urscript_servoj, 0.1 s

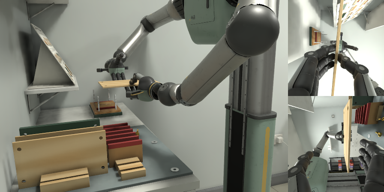R joints 55 77 -96 102 1 66 -131, 409 -215 1116, -2 100 0, 2 0 -100, 114, tips 0 -67 145, 23 64 146, 0 65 146, -23 65 146. L joints 56 47 -118 114 33 13 -132, 401 -51 1072, 28 -96 0, 1 0 100, 0, tips 0 10 145, 23 -8 146, 0 -8 147, -23 -8 146. Torso joints 892. Base. Camera 640 908 1236, -28 -94 -21, -96 29 -3
servoj([0.9587, 1.3441, -1.6837, 1.7732, 0.0254, 1.1578, -2.2910]) # right
rq_move(25) # right
set_thumb([0.000, -0.067, 0.145]) # right
set_index([0.023, 0.064, 0.146]) # right
set_middle([0.000, 0.065, 0.146]) # right
set_ring([-0.023, 0.065, 0.146]) # right
servoj([0.9796, 0.8155, -2.0581, 1.9950, 0.5678, 0.2271, -2.3025]) # left
rq_move(255) # left
set_thumb([0.000, 0.010, 0.145]) # left
set_index([0.023, -0.008, 0.146]) # left
set_middle([0.000, -0.008, 0.147]) # left
set_ring([-0.023, -0.008, 0.146]) # left
set_torso([0.892])
set_base([0.000, 0.000, 0.0000])

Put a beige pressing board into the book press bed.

servoj([0.9517, 1.3194, -1.6937, 1.7552, 0.0232, 1.1518, -2.3098]) # right
rq_move(65) # right
set_thumb([0.000, -0.056, 0.145]) # right
set_index([0.023, 0.054, 0.146]) # right
set_middle([0.000, 0.053, 0.146]) # right
set_ring([-0.023, 0.054, 0.146]) # right
servoj([0.9787, 0.8152, -2.0577, 1.9941, 0.5692, 0.2288, -2.3013]) # left
set_thumb([0.000, -0.014, 0.131]) # left
set_index([0.023, 0.006, 0.140]) # left
set_middle([0.000, 0.006, 0.140]) # left
set_ring([-0.023, 0.004, 0.140]) # left
set_base([0.000, 0.000, 0.0001])
